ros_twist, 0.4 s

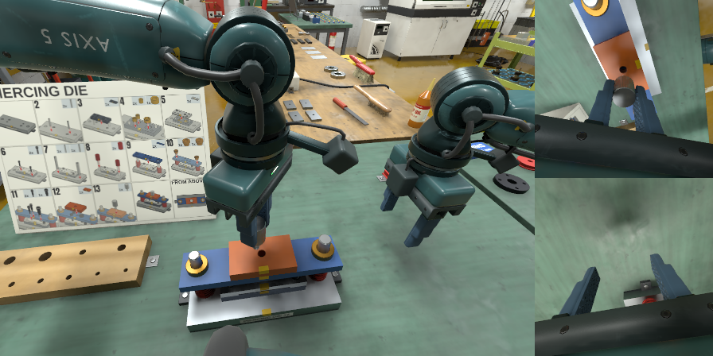R 345 -270 109, 0 0 -100, -100 0 0, 66. L 319 -25 169, 1 1 -100, -82 57 0, 25. Base. Head -8 40. Camera 113 -12 427, 76 -11 -64, -14 -99 0

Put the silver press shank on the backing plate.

right_twist: {linear: {x: 0.000, y: 0.000, z: 0.000}, angular: {x: 0.00, y: 0.00, z: 0.00}}
right_gripper: {position: 0.066}
left_twist: {linear: {x: -0.004, y: -0.015, z: -0.013}, angular: {x: 0.01, y: 0.00, z: 0.14}}
left_gripper: {position: 0.000}
cmd_vel: {linear: {x: 0.000, y: 0.000}, angular: {z: 0.000}}
head: {pan: 0.00, tilt: 0.00}
